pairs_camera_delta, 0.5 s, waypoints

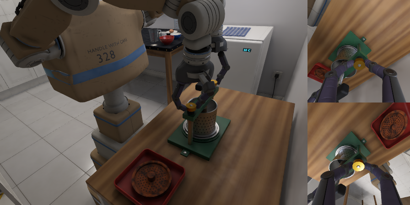R 105 9 502, 6 73 68, -98 16 -9, 22, tips 0 -20 145, 0 18 146. L 201 -72 611, 12 91 40, 98 -16 8, 21, tips 0 21 145, 0 -17 146. Base. Camera 459, -9 -83 -54

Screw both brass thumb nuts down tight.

R: position x=+1 y=-1 z=+0 rotation rx=+0.4 ry=+4.2 rz=+2.6 grip=-16 thumb thumb_x=+0 thumb_y=+35 thumb_z=-21 index index_x=+0 index_y=-52 index_z=-40 | L: position x=+2 y=+0 z=-1 rotation rx=+0.1 ry=+4.0 rz=+2.7 grip=-15 thumb thumb_x=+0 thumb_y=-35 thumb_z=-21 index index_x=+0 index_y=+51 index_z=-40 | base forward=+0 left=+0 turn_left=+0.0
